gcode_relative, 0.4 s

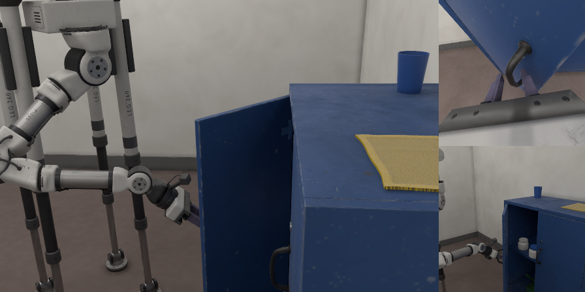R 572 152 555, 42 65 -63, 83 -56 -2, 36. Camera 1431 -448 1171, -75 57 -35, 61 79 -3

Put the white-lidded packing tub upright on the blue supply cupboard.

G91 G1 X-3.9 Y-7.7 Z7.0 A-0.5 B-0.4 C0.0 S36.0
